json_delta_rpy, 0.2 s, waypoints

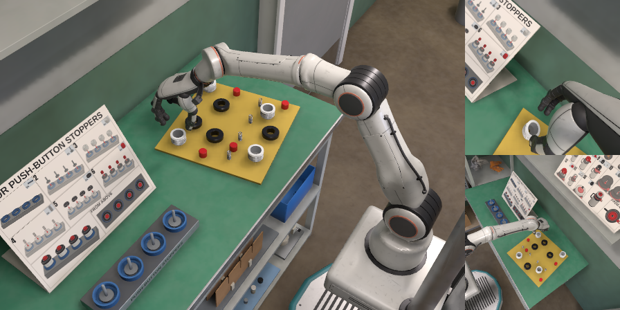R 796 43 107, 1 1 -100, 97 22 1, 62, tips 22 25 176, 33 109 178, 9 108 177, -14 57 94, -30 56 85. Base. Camera 15 884 1201, 38 -56 -74, -83 -56 0

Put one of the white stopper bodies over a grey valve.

{"arm": {"position": {"x": 6.2, "y": -7.7, "z": -24.3}, "rotation": {"roll": -0.2, "pitch": -0.6, "yaw": -0.3}, "grip": 0.46, "thumb": {"thumb_x": 0.2, "thumb_y": -0.8, "thumb_z": 0.0}, "index": {"index_x": 0.0, "index_y": 0.5, "index_z": 0.0}, "middle": {"middle_x": 0.0, "middle_y": 0.4, "middle_z": 0.1}, "ring": {"ring_x": -0.1, "ring_y": 0.1, "ring_z": 0.1}, "little": {"little_x": 0.7, "little_y": -0.2, "little_z": -0.4}}, "base": {"forward": 0.1, "left": 0.2, "turn_left": 0.0}}
